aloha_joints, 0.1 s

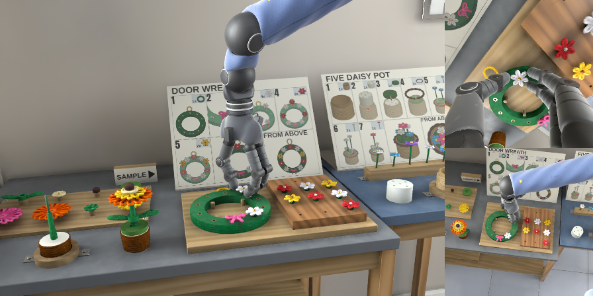R joints 116 1 -117 97 -61 23 -18, 705 166 59, 0 -1 -100, -92 -39 0, 33, tips 0 -29 177, 15 26 178, -15 27 178. Torso joints 493. Camera -99 582 442, 87 -40 -30, -43 -90 -5
[2.027, 0.021, -2.049, 1.690, -1.066, 0.398, -0.311, 0.22, 0.000, -0.029, 0.177, 0.015, 0.026, 0.178, -0.015, 0.027, 0.178, 0.493]

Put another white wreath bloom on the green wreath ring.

[2.027, 0.020, -2.049, 1.689, -1.066, 0.398, -0.311, 0.24, 0.000, -0.031, 0.177, 0.015, 0.028, 0.178, -0.015, 0.029, 0.179, 0.493]
